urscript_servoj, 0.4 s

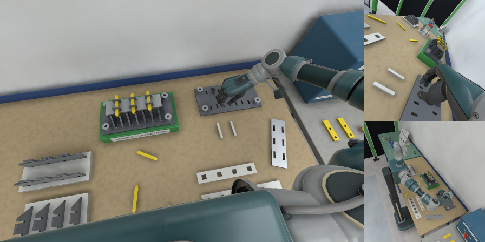R joints 59 69 -85 89 128 -57 -93, 446 -258 86, 0 13 -99, 0 99 13, 17, tips 15 31 124, 24 62 125, 7 63 125, -10 40 66, -22 39 59. Torso joints 826. Base. Head -10 64. Camera 114 -16 676, 43 -7 -90, -17 -98 0
servoj([1.0272, 1.1959, -1.4884, 1.5491, 2.2411, -1.0009, -1.6176])
rq_move(211)
set_thumb([0.015, 0.031, 0.124])
set_index([0.024, 0.062, 0.125])
set_middle([0.007, 0.063, 0.125])
set_ring([-0.010, 0.040, 0.066])
set_little([-0.022, 0.039, 0.059])
set_torso([0.826])
set_base([0.000, 0.000, 0.0000])
set_head([-0.1744, 1.1162])

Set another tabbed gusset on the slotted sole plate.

servoj([0.8984, 1.4523, -1.4894, 1.8530, 2.2262, -0.8724, -1.6577])
rq_move(208)
set_index([0.024, 0.063, 0.125])
set_ring([-0.010, 0.040, 0.065])
set_little([-0.021, 0.039, 0.059])
set_base([0.000, 0.000, 0.0001])
set_head([-0.1741, 1.1136])
